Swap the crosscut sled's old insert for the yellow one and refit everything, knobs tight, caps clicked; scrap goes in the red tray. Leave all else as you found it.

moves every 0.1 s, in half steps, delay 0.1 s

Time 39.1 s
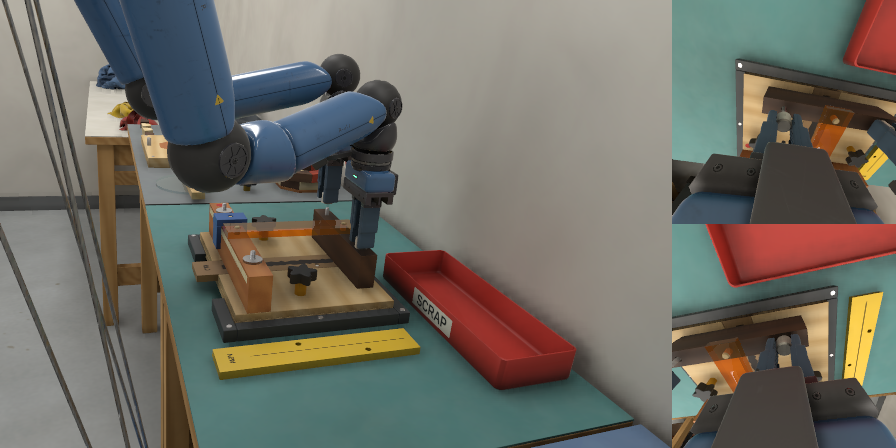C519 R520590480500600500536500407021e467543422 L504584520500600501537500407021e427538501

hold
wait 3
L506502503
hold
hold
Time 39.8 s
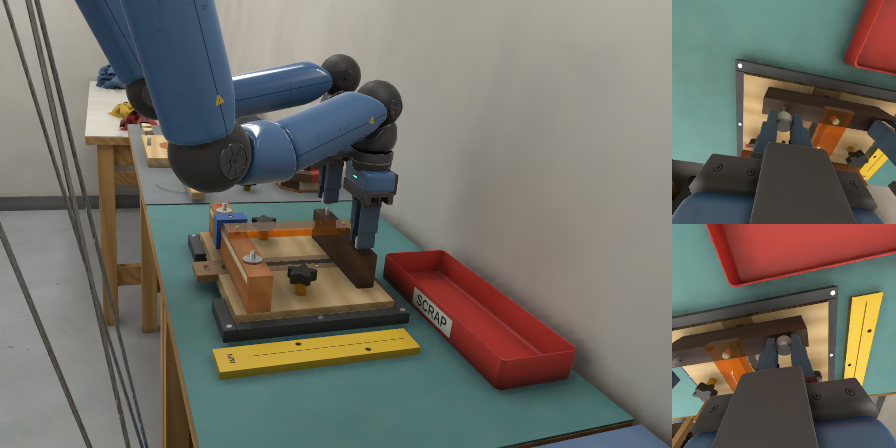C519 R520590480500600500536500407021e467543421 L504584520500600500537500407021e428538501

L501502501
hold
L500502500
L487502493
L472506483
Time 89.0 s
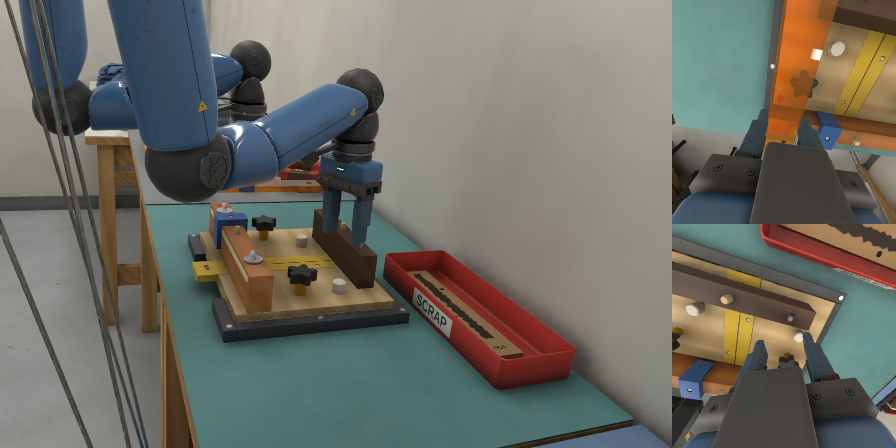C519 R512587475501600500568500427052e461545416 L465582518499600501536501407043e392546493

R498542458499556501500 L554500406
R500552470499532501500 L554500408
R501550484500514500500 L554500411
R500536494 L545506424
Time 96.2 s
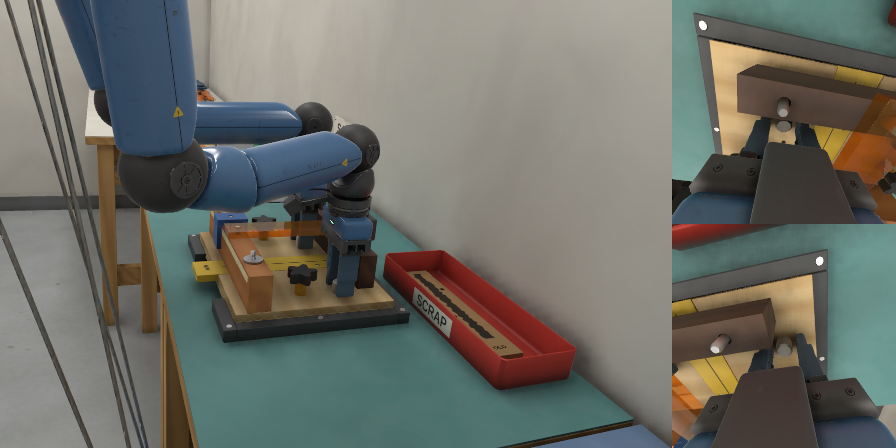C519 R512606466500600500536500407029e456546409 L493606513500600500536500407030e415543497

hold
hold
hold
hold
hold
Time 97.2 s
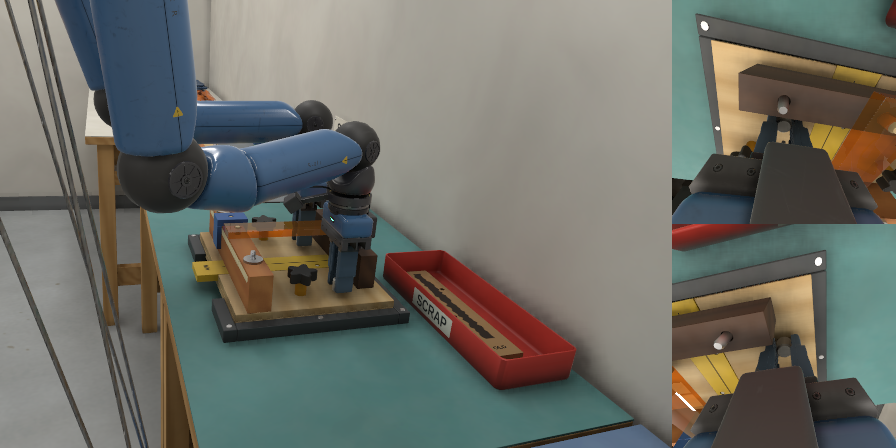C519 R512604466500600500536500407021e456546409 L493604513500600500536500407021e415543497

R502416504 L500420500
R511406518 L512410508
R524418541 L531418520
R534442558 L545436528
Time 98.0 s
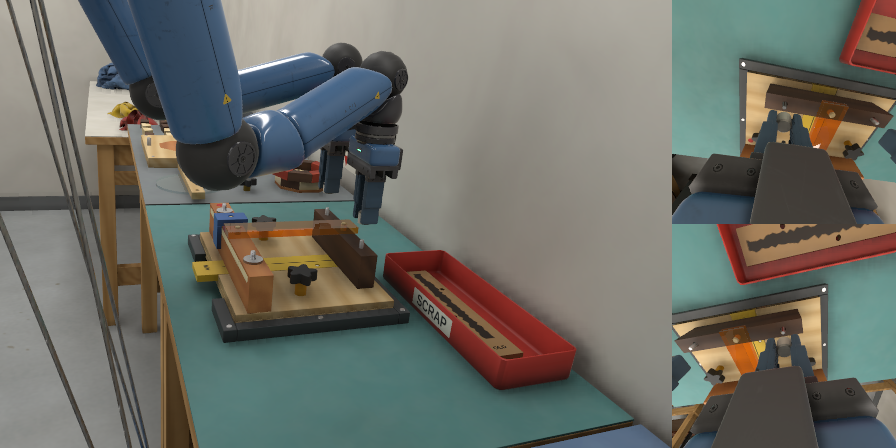C519 R520579480500600499536500407021e468542423 L504579520499600500536500407021e428538501

L496500496
hold
hold
hold
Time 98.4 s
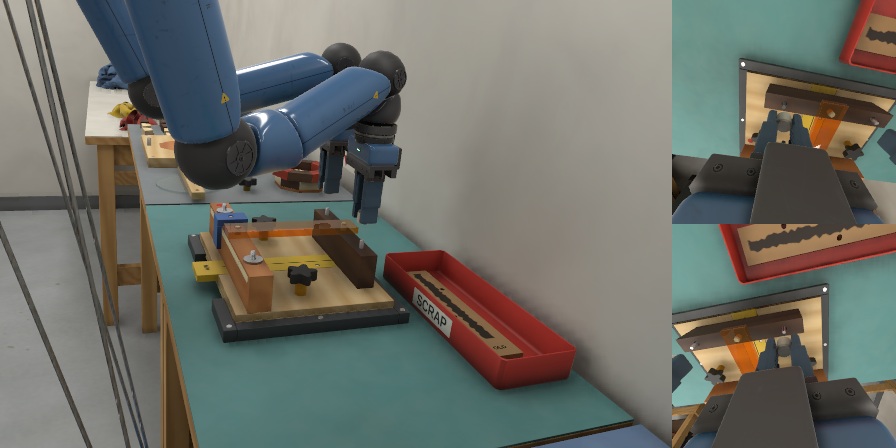C519 R519579480500600500536500407021e468542423 L504579519500600500536501407021e428537501

hold
hold
R501512499 L500510500
R500524497 L499522501
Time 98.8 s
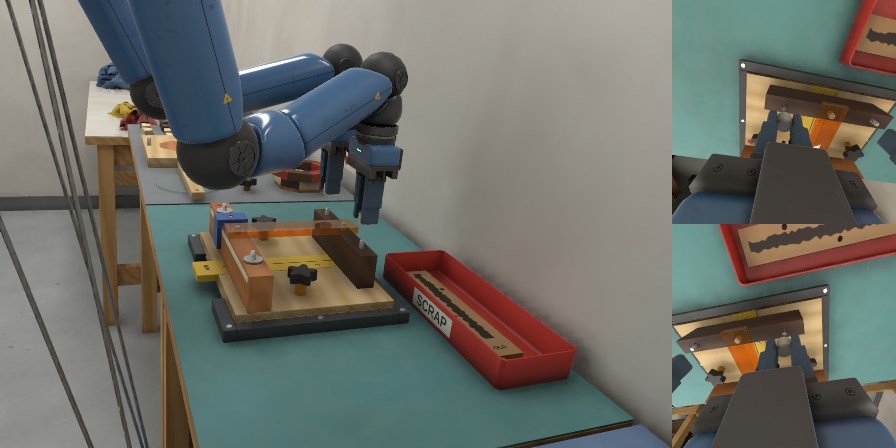C519 R520580481500600500536500407021e468542423 L504580520500600500536500407021e428537501

R499528499 L499528501
R500528500 L500530500
R501522501 L500524500
R501516501 L500516500
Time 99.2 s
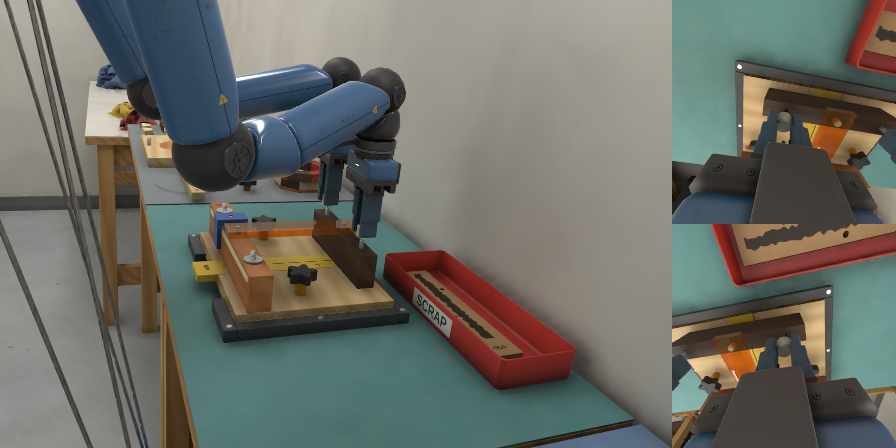C519 R520586480500600500536500407021e468542422 L504585520499600500536501407021e427538501

R500510500 L500510500
R499508499 L500506500
L500504500
L501502501
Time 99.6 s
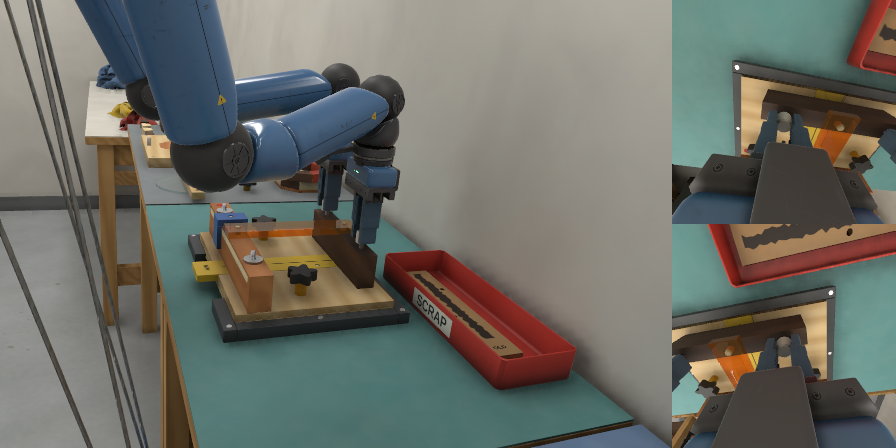C519 R520588480500600500536500407021e467543422 L504588520500600500536500407021e427538501

hold
R500500500
hold
R500506500 L500506500
R500514500 L500512500
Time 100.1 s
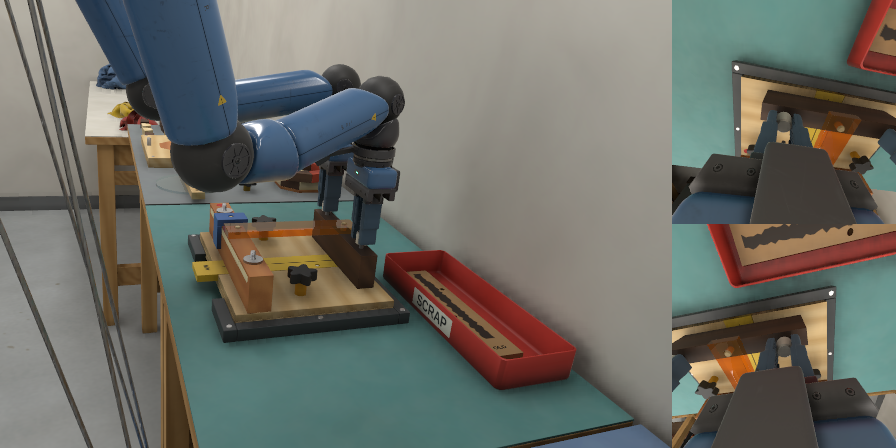C519 R520589480500600500536500407021e467543422 L504589520500600500536500407021e427538501

R500518500 L499518501
R500520500 L499522501
R500528500 L499528501
R500534500 L499534501
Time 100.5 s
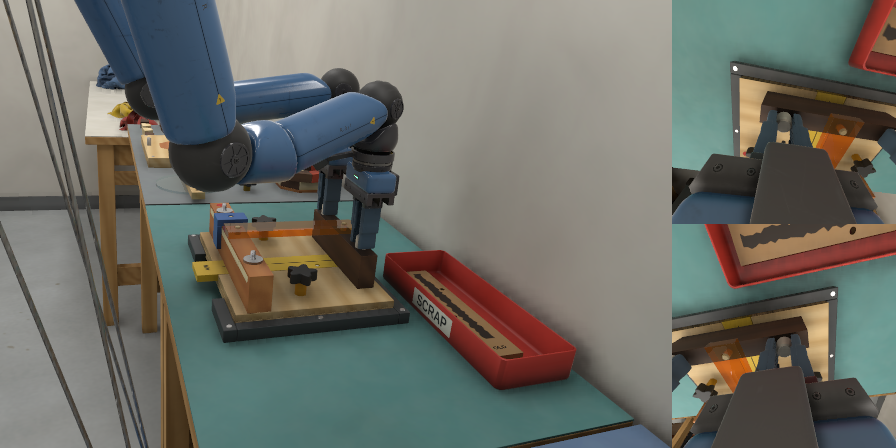C519 R520591480501600500536500407021e467542422 L504590520500600501536500407021e427538501

R501534499 L499534501
hold
R501520499 L499522501
R501512499 L499514501
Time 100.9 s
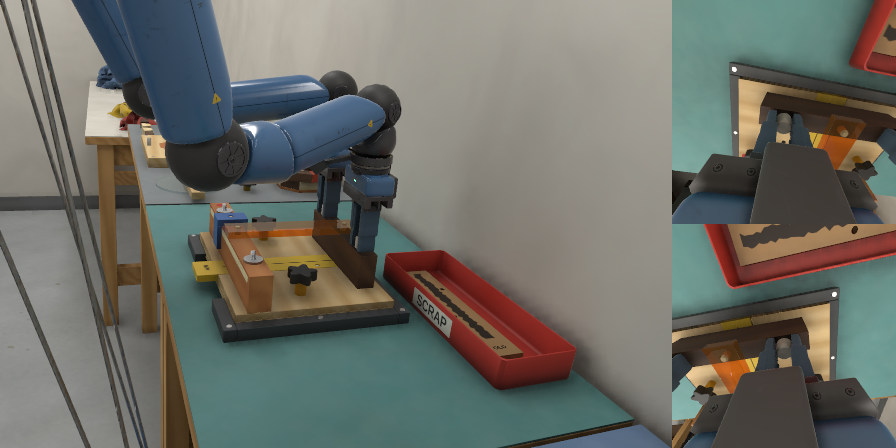C519 R520592480501600501536500407022e467542422 L504591520501600501536500407022e427538501

R501506499 L499508501
R500502500 L499504501
R501500501 L500502503
hold
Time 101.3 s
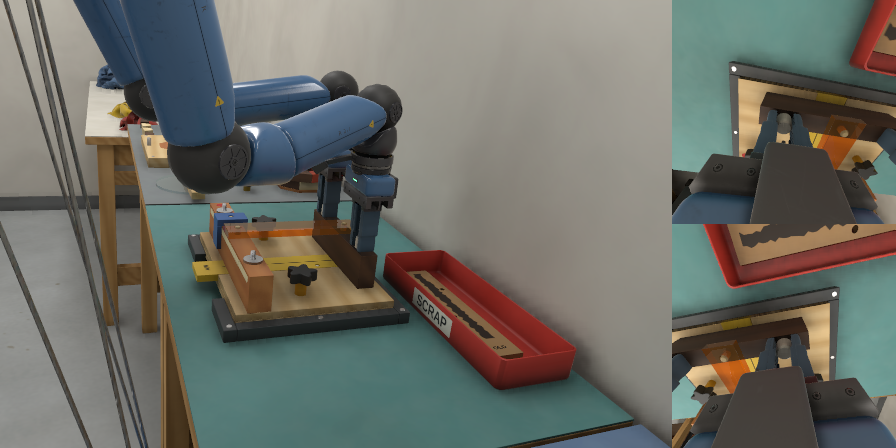C519 R520592480501600500536500407021e467543421 L504591520500600500536500407021e427538501

hold
R503498500 L500498503
L500496503
R501496499
hold
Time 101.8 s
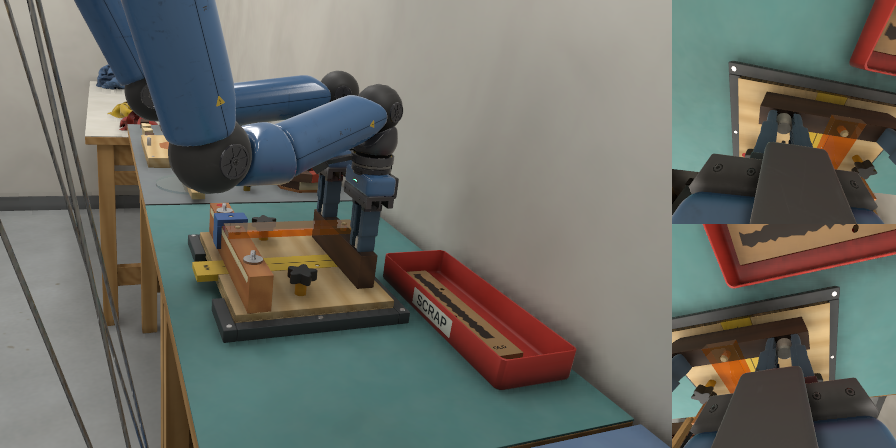C519 R520592480500600500536500407021e467543421 L504591520500600500536500407021e427538501

hold
R503500500 L500498503
R503502500 L500500503
L500502503
hold
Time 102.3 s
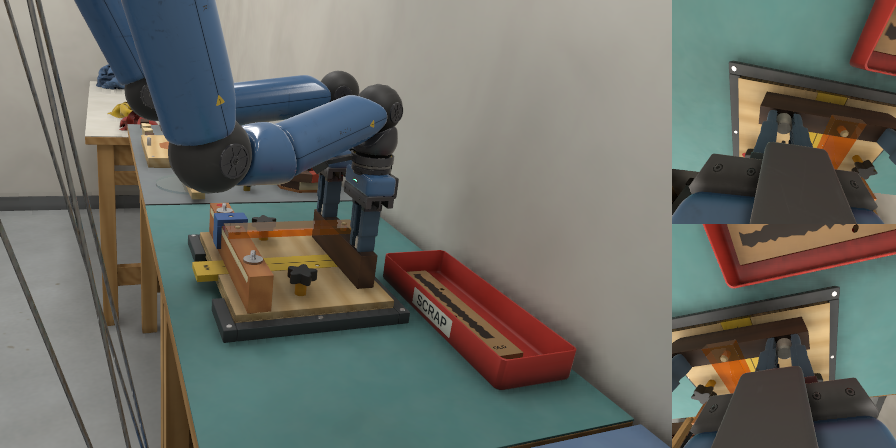C519 R520592480500600500536500407021e467543421 L504591520500600500536500407021e427538501

hold
R501500501 L501500501
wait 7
R500500500500500500540 L500500500500500500540
R500500500500500500540 L500500500500500500540
R500500500500500500540 L500500500500500500540
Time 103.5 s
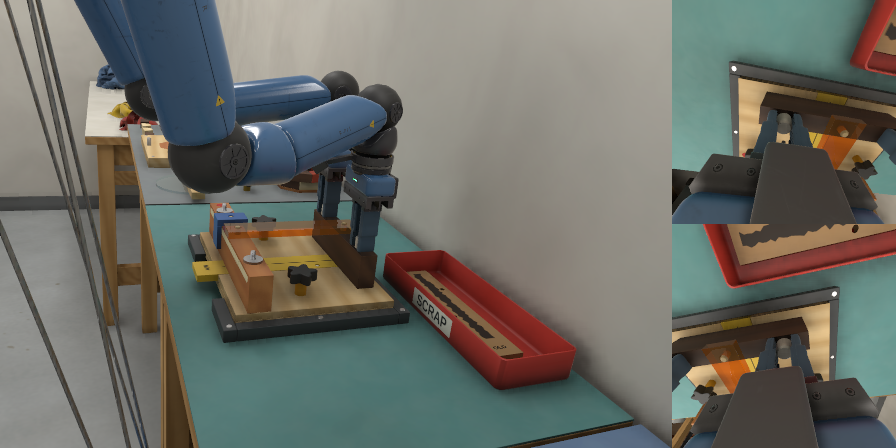C519 R520592480500600500536500407021e467543421 L504591520500600501536501407021e427538501

R500500500500500500540 L500500500500500500540
R500500500500500500531 L500500500500500500540
L500500500500500500528
hold
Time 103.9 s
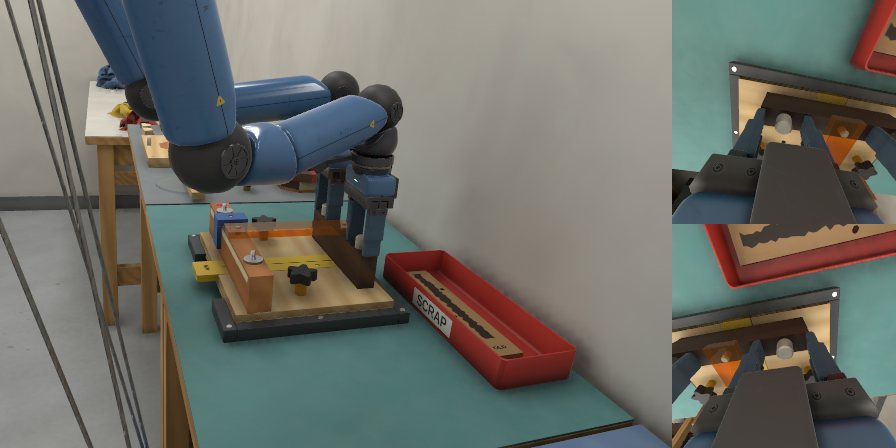C519 R520592480500600500536500407061e467543421 L504592520500600501536500407059e427538501

hold
R500496500 L500496500
R497484497 L496482502
R494470495500494500500 L489470500500492500500
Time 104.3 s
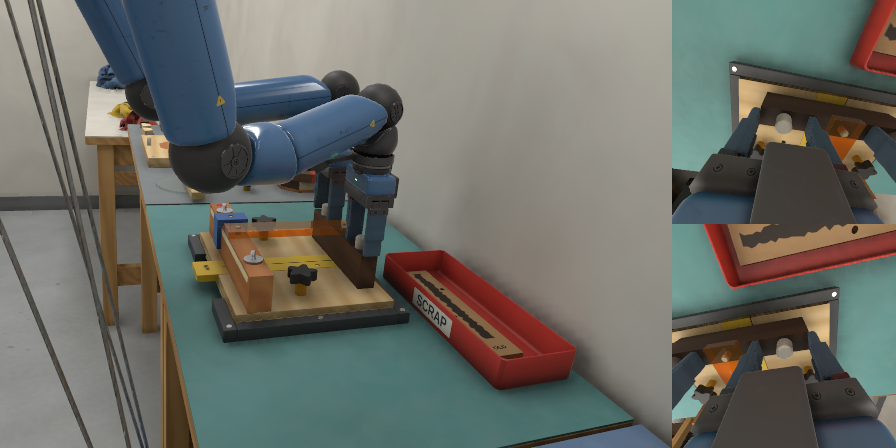C519 R520591480500600500536500407066e467543421 L504591520500600501536501407066e427538501

R487470491500470500500 L476472497500466500500
R481478485500444500500 L463480496500438500500
R474488478500424500500 L452490496500418500500
R468494476499412499500 L443498494500408500500
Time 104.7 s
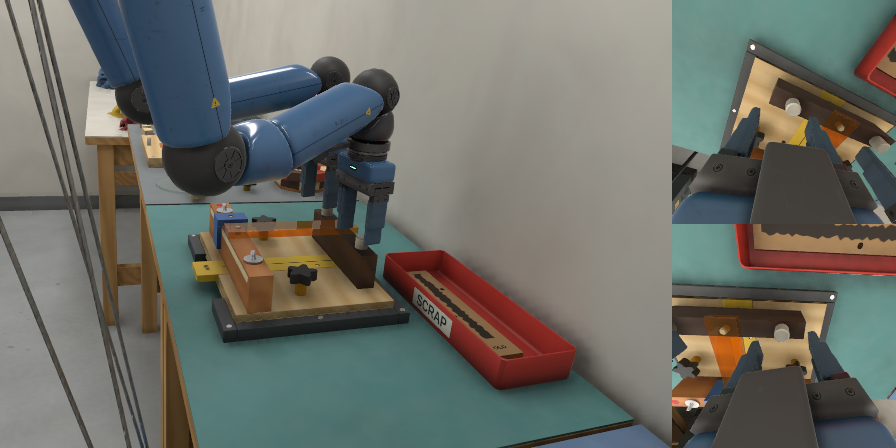C519 R517586478500600500562500422066e465543420 L498585520500600501565500424066e423540500

R466498475499408499500 L442502493500404500500
R468502473499408501500 L440502494500404500500
R468502473499408501500 L442502495500404500500
R466502475500406500500 L445504495499406501500
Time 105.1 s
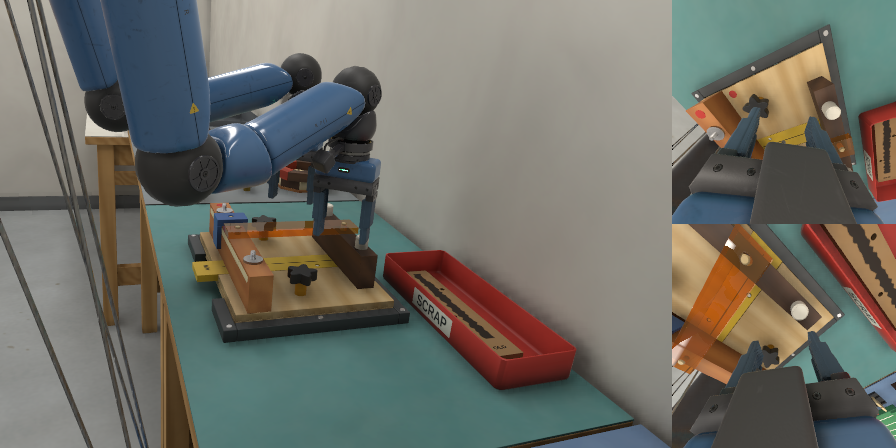C519 R509585472500600500598500481066e459545414 L485586518500600501599500487066e411544498

R466502475500406500500 L452514496499414501500
R466502475500406500500 L460524496500428500500
R469504474500408500500 L476536497500460500500
R471506476499410501500 L487540499500488500500
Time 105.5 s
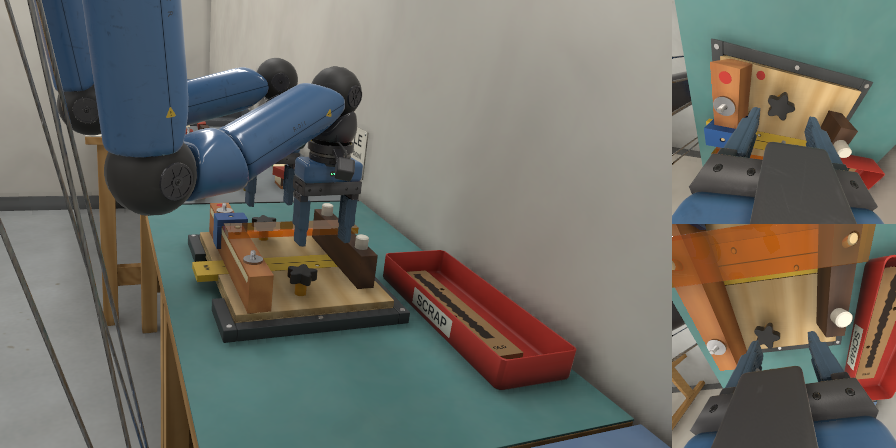C519 R502586466500600500586499550066e453546407 L475590518500600500590500544066e401546495

R475514480499420501500 L496528499
R479524484500436500500 L500512500
R485534489500464500500
R493536493
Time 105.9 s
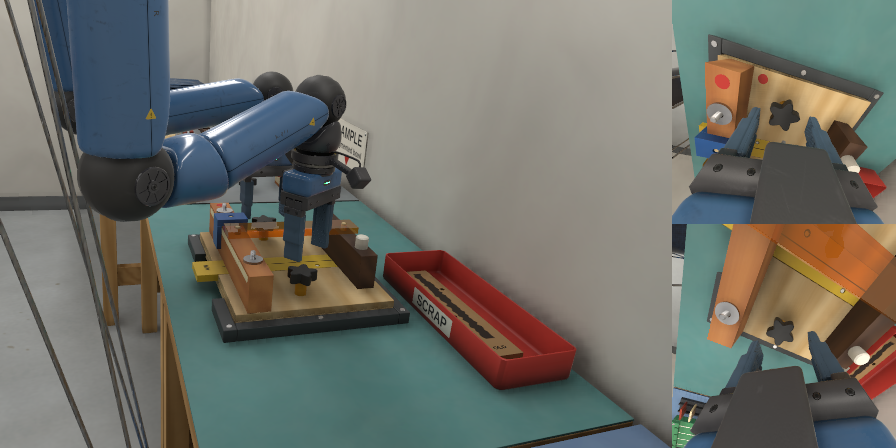C519 R497590462500600500548500588066e449546401 L474595518500600500589500546066e398546494

R496526496
R499512499
hold
hold
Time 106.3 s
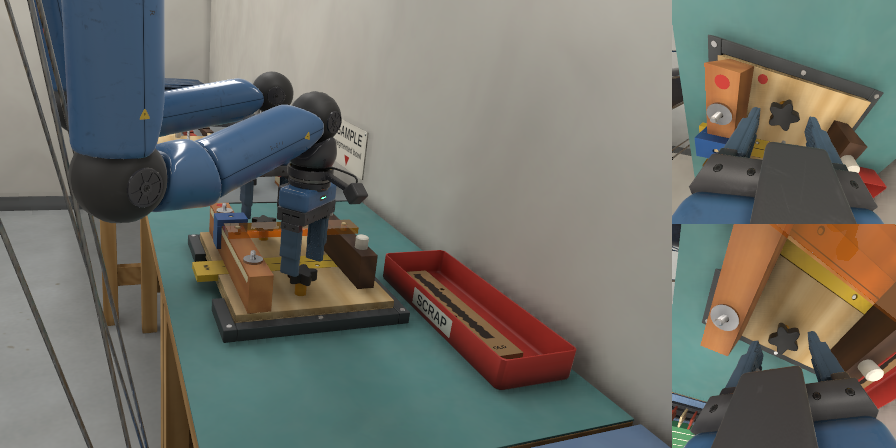C519 R496595462500600500546500589066e447546399 L474595518500600500589500546066e399546494

R501502501 L499502499
R501514501 L499516499
R500528500 L499530499
R500534500 L500534500
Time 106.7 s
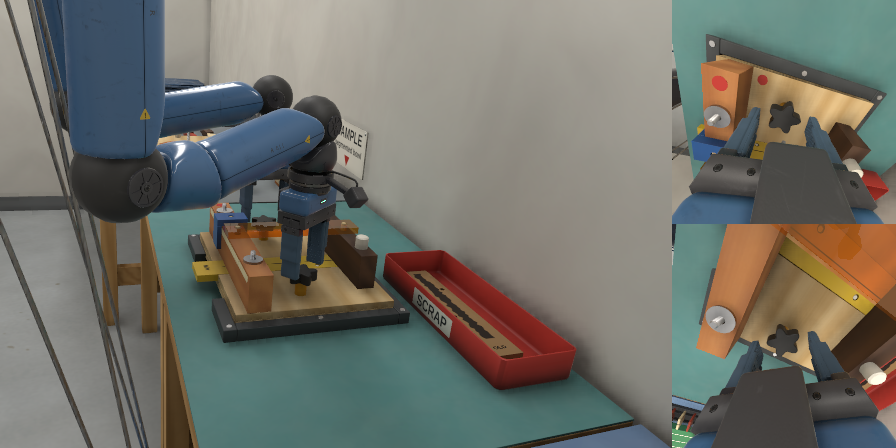C519 R496596462500600500547500589066e447546399 L474596518500600500589500546066e398546494

R500532500 L500532500
R500522500 L500522500
R500510500 L500510500
hold
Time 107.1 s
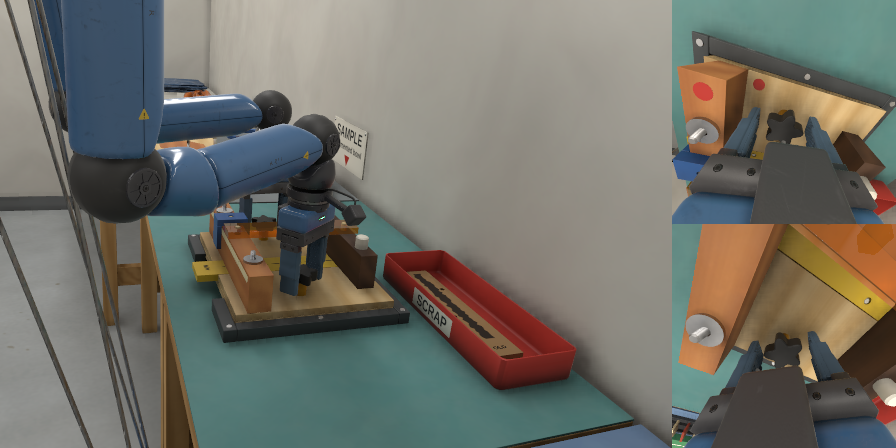C519 R496603462500600500547500588066e447546399 L474603518500600500589500546066e398546494

R500500500
hold
L500500500
R500498500500500500468 L500500500500500500468
hold
R500500500
hold
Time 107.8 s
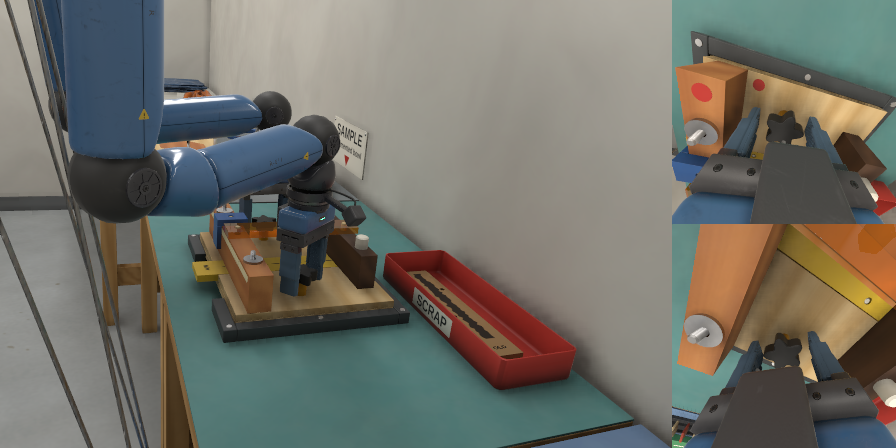C519 R496603462500600500547500588066e447546399 L474603518500600500589500546065e398546494

hold
hold
R500496500 L500496500
R500482500 L500482500
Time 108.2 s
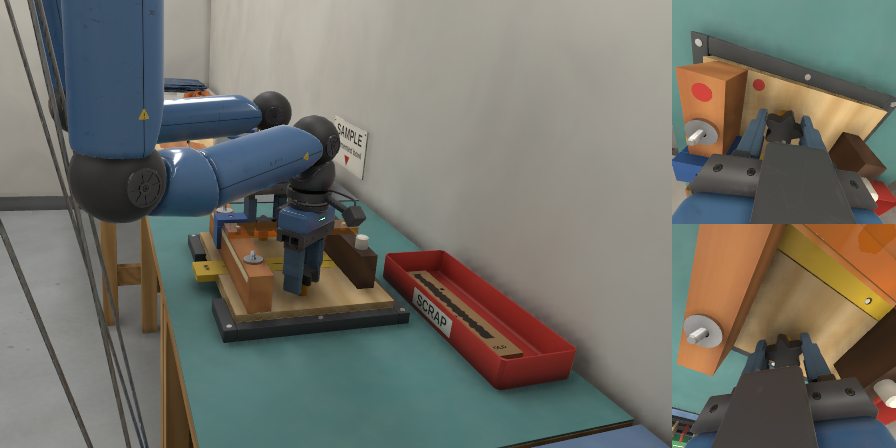C519 R496603462500600500547500588047e447546399 L474603518500600500589500546047e398546494

R500464500 L500462500
R499438499 L497434497
R494418497500496500500 L493414496500496500500
R483428495500480500500 L481426491500476500500
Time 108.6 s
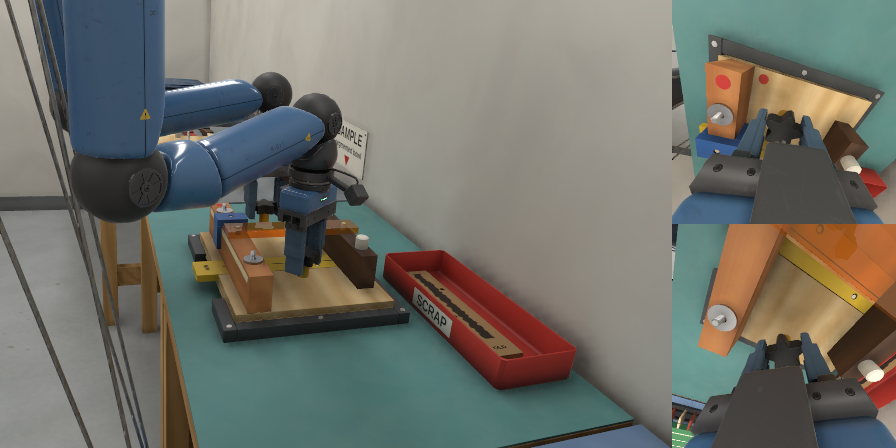C519 R496595462500600500547500588047e447546399 L474595517500600500589500546047e398546494

R473450491500460500500 L470452486500450500500
R468470490500436500500 L460474482499428501500
R464484489500418500500 L455486478499414501500
R461492486499412501500 L451492477500408500500
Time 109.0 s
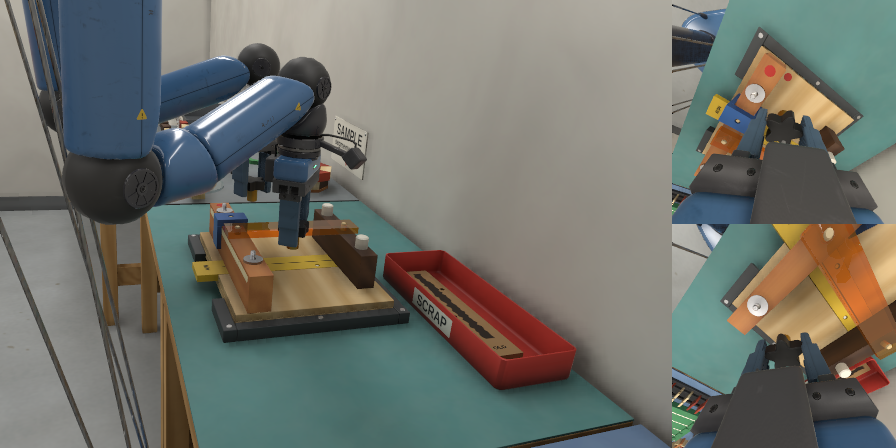C519 R490583460500600500510500600047e446546398 L467583514500600500561500579047e394546493

R458496486499410501500 L451498477501410501500
R458498486500410500500 L460500482500426500500
R461498486500416500500 L471500487500446500500
R468500490500434500500 L486502492500470500500
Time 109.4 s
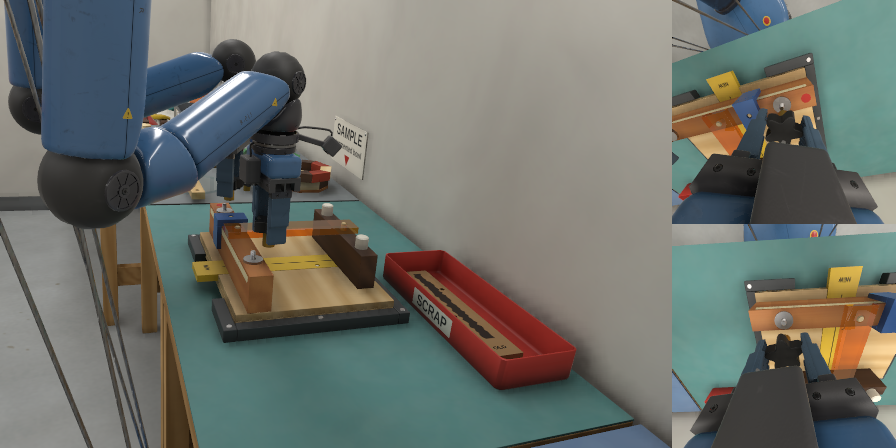C519 R481582457500600500445500583047e443546391 L457582510500600500505500600047e384546490

R479502494500456500500 L497506497
R490504496500478500500
R499506499
hold
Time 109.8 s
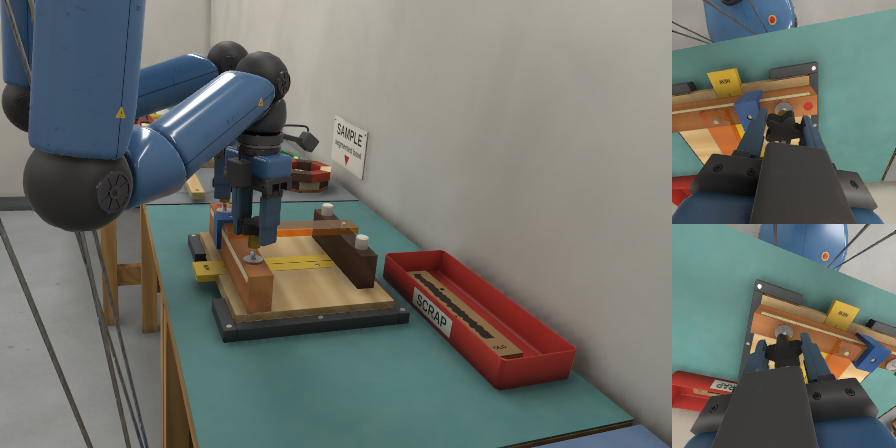C519 R477583456501600500423501564047e442545387 L456583509500600500496500600047e381546490

hold
hold
R499500499 L499500501
R499502499 L500502503
R499506499 L500506500
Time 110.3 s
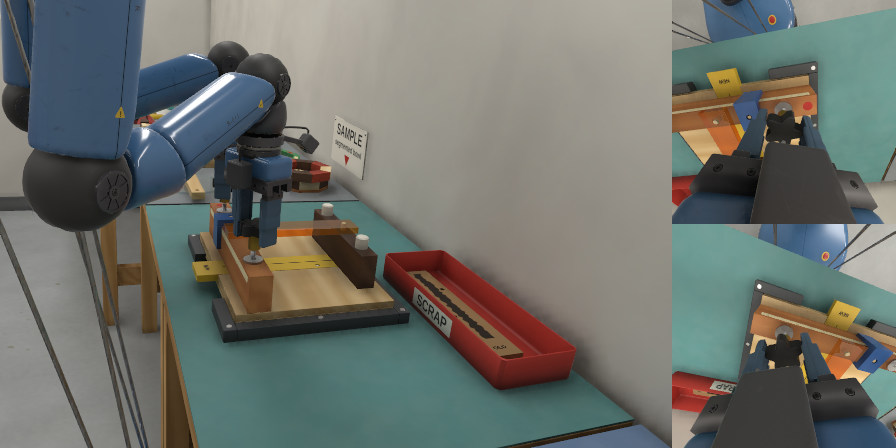C519 R477583456501600500424501565047e442545387 L456583509500600500497500600047e381546490

R500508500 L500508500
R500508500 L500508500
R500508500 L500508500
hold
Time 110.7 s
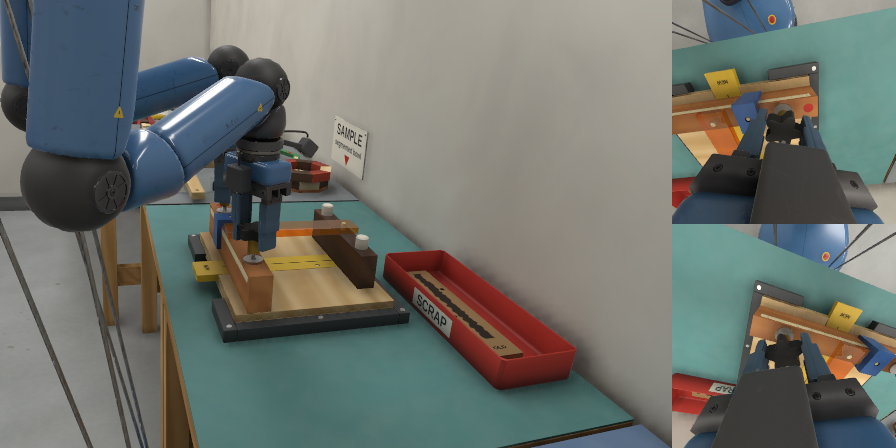C519 R477585455501600500424501565047e442545386 L456585509500600500497500600047e381546490

hold
hold
R500502500 L500502500
R500506500 L500506500
R500506500 L500506500
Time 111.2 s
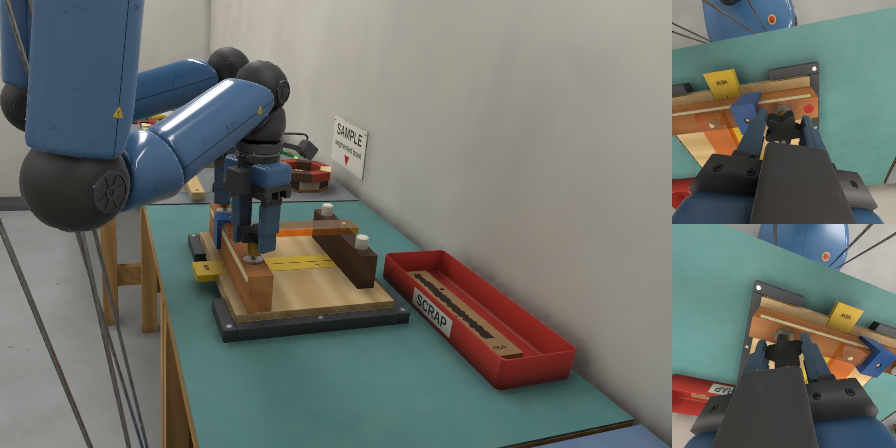C519 R477586455501600500424501565047e441545386 L456586509500600500497500600047e381546489

R500504500500508500500 L500504500500508500500
R501502501501546501500 L501502501500546500500
R501502501501588501500 L501502501499588501500
R501502501500606500500 L501502501500606500500
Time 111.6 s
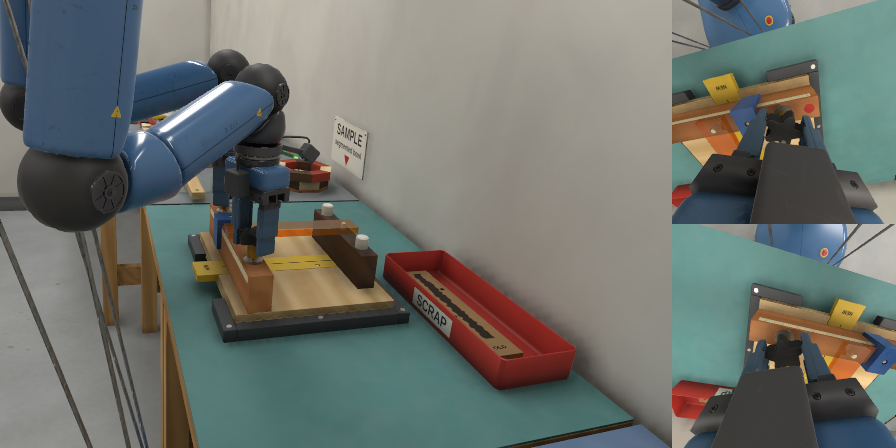C519 R477586455501600500434500575047e441545386 L456586509500600500512500599047e381546489

R501502501500608500500 L501502501500610500500
R501502501501610501500 L501502501500610500500
R501502501500610500500 L500502500500610500500
R501502501501610499500 L500502500501610501500
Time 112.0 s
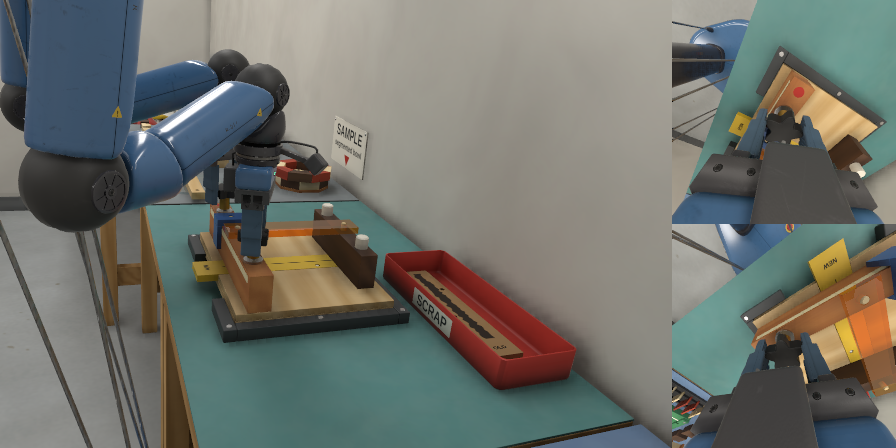C519 R477586455500600499509501600047e441545386 L456586509500600500580500560047e381546489

R501502501501610499500 L500502500501610501500
R501502501501612499500 L500502500500610500500
R501502501501612499500 L500502500499610501500
R501502501501610499500 L500502500501610501500
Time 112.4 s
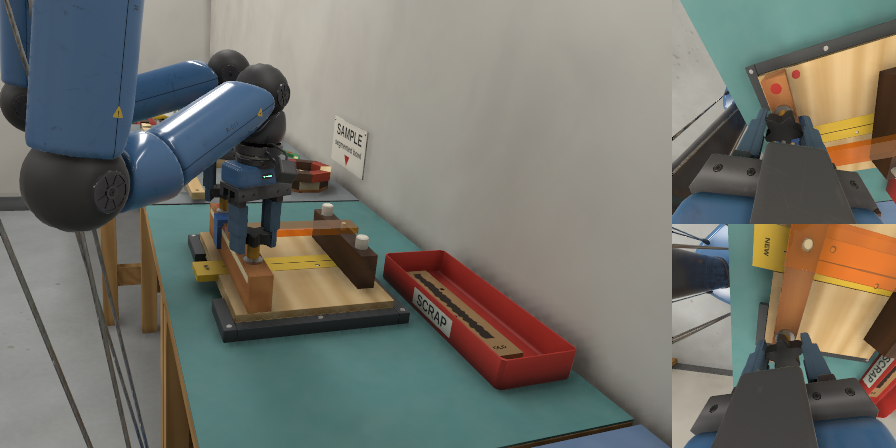C519 R477587456500600499580500560047e442545386 L456587509500600500598500481047e381546489

R501502501501610499500 L500502500500610500500
R501502501501610499500 L500502500499610501500
R501502501501610499500 L500502500501610501500
R501502501500610497500 L500502500501610501500
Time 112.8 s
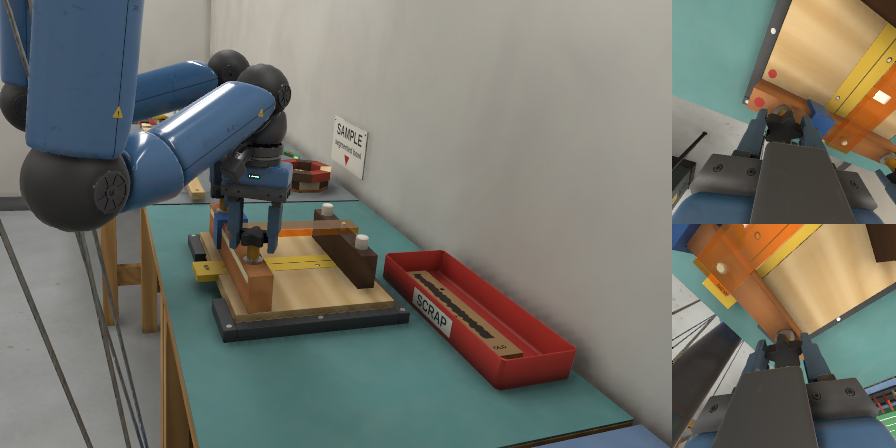C519 R477587456499600500598500481047e441545387 L456587509500600500552500414047e381546489

R501502501500610497500 L499502501501610501500
R501502501500610497500 L499502501500610500500
R501502501499610499500 L499502501501610501500
R501502501499610499500 L499502501501608501500
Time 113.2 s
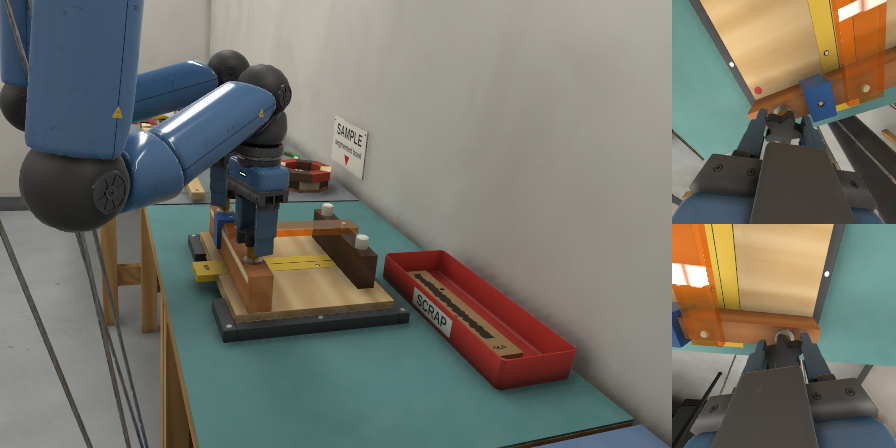C519 R477587456500600500552500415047e441545386 L456587509500600500471500404047e381546489

R500502500499610499500 L499504501500608500500
R500502500499610499500 L499504501500608500500
R500502500499610499500 L499504501500610500500
R500502500499610499500 L500504503500610500500
